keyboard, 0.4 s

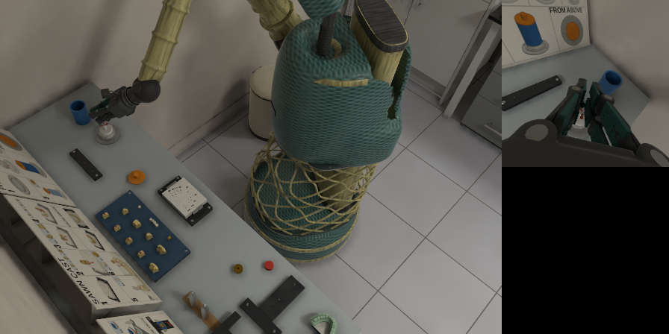R -470 1241 1053, -79 61 5, 7 1 100, 9. Base. Camera 1361, 3 82 57, 100 -3 0

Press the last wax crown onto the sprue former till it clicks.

> d2 f1 w1 x3
